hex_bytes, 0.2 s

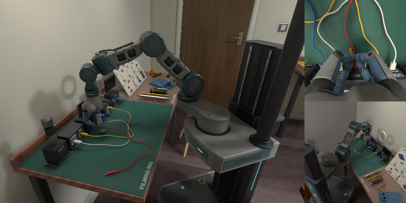R -260 507 745, 2 100 0, -87 2 -49, 7, tips 0 -11 155, 10 0 155, 0 15 157, -17 0 157. Base. Camera 1361, 0 46 89, 100 0 0

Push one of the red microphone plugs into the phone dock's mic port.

7F281A804800800800FFF800800800800800800800800800800800800800800800
